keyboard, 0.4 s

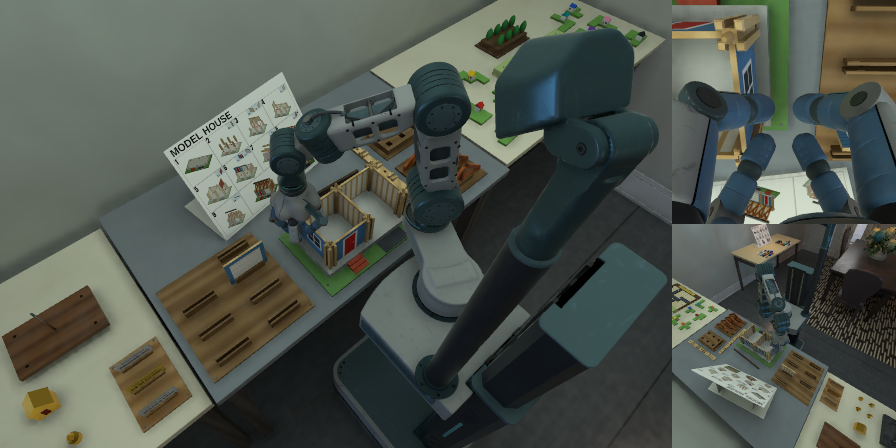R -90 840 562, 1 100 0, -100 1 8, 27, tips 0 -23 157, 23 0 157, 0 23 158, -23 0 158. Base. Camera 1819, 0 82 57, 100 0 0

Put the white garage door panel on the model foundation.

> a90 f24 s17
